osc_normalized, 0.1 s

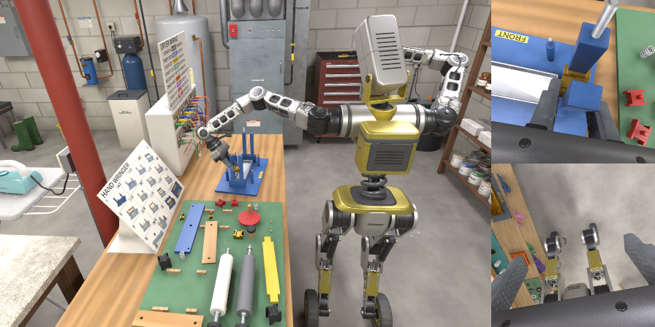R 395 -81 360, 0 0 -100, 0 -100 0, 110. L 113 575 125, -8 -62 -78, -99 14 0, 29. Base. Camera -1063 387 833, 86 10 -50, 9 -100 -4

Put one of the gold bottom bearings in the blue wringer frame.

[0.000, 0.000, 0.000, 0.000, 0.000, 0.000, -1.00, -0.002, -0.001, -0.067, 0.000, 0.000, 0.000, 0.69, 0.000, 0.000, 0.000]
